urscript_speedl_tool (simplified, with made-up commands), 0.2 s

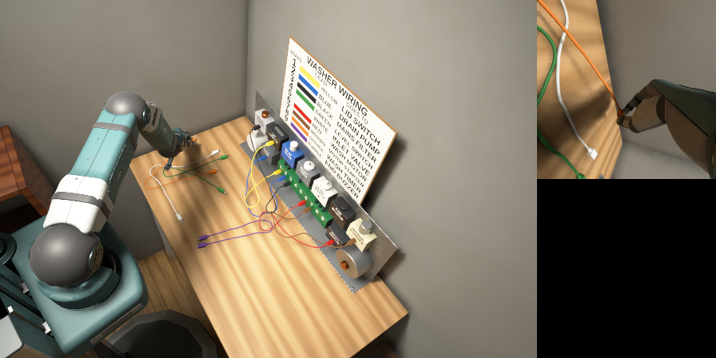R -227 1068 960, 56 72 41, -59 -1 81, 0, tips 16 42 124, 16 64 125, 7 44 63. Base. Camera 1134, 6 80 59, 100 -7 0

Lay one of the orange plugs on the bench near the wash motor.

speedl(in_tool([-0.085, -0.088, -0.192, 0.05, 0.17, 0.12]), a=5)
rq_move(254)
set_thumb([0.000, 0.000, 0.000])
set_index([0.000, 0.000, 0.000])
set_middle([0.000, 0.000, 0.000])
set_base([0.000, 0.000, 0.00])
